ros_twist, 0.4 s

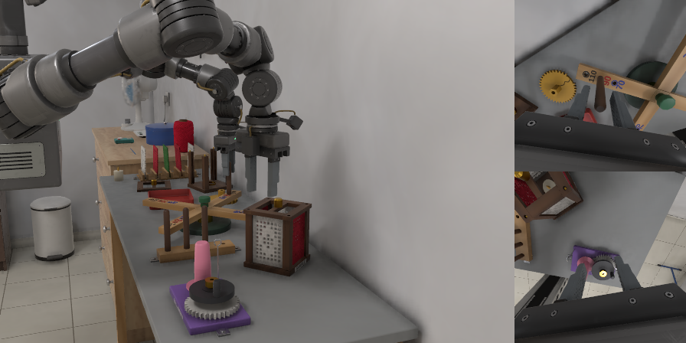R 528 -323 250, 0 0 -100, 46 -89 0, 48. L 636 302 144, 0 0 -100, -63 -77 0, 36. Base. Camera 158 -1359 541, 32 92 -23, 94 -33 0

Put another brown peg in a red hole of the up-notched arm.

right_twist: {linear: {x: 0.000, y: 0.000, z: 0.000}, angular: {x: 0.00, y: 0.00, z: 0.00}}
right_gripper: {position: 0.048}
left_twist: {linear: {x: -0.029, y: -0.062, z: 0.170}, angular: {x: 0.00, y: 0.00, z: -0.29}}
left_gripper: {position: 0.040}
cmd_vel: {linear: {x: 0.000, y: 0.000}, angular: {z: 0.000}}
